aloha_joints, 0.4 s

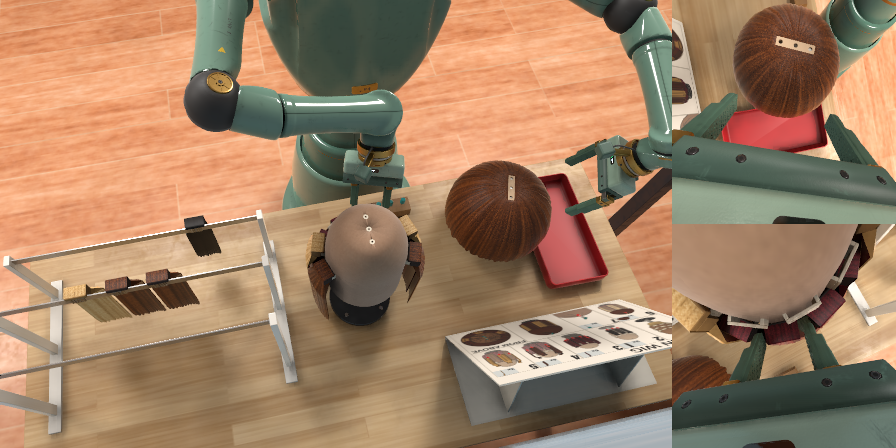R joints 101 16 -112 113 -149 99 90, 456 -63 247, 45 -15 -88, -31 -95 0, 48. L joints 71 58 -70 72 143 -110 -66, 479 364 236, -19 -46 -87, -93 38 0, 110. Torso joints 358. Base. Camera 920 -231 1205, -42 9 -90, 20 98 0
[1.238, 1.018, -1.216, 1.262, 2.498, -1.919, -1.151, 1.00, 1.767, 0.282, -1.957, 1.972, -2.608, 1.728, 1.577, 0.44, 0.358, 0.000, 0.000, 0.000]

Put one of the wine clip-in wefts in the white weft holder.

[1.238, 1.019, -1.216, 1.263, 2.498, -1.919, -1.150, 1.00, 1.768, 0.282, -1.956, 1.973, -2.607, 1.729, 1.576, 0.02, 0.358, 0.000, 0.000, 0.000]
